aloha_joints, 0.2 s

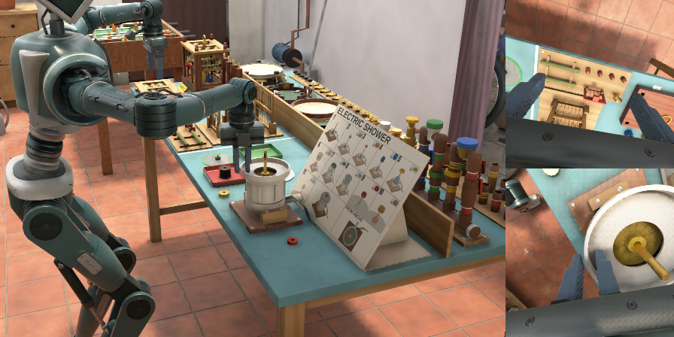R joints 100 73 -102 109 -88 86 -39, 416 -362 146, 0 0 -100, 96 -27 0, 17. L joints 109 71 -91 122 -75 101 -128, 360 294 254, 0 0 -100, 0 100 0, 110. Torso joints 384. Base. Camera -124 -1718 791, 35 84 -41, 92 -39 0
[1.908, 1.231, -1.592, 2.123, -1.317, 1.762, -2.225, 1.00, 1.737, 1.272, -1.782, 1.894, -1.539, 1.503, -0.684, 0.15, 0.384, 0.000, 0.000, 0.000]

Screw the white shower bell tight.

[1.907, 1.231, -1.593, 2.123, -1.318, 1.761, -2.226, 1.00, 1.735, 1.315, -1.779, 1.855, -1.541, 1.510, -1.211, 0.15, 0.385, 0.000, 0.000, 0.000]
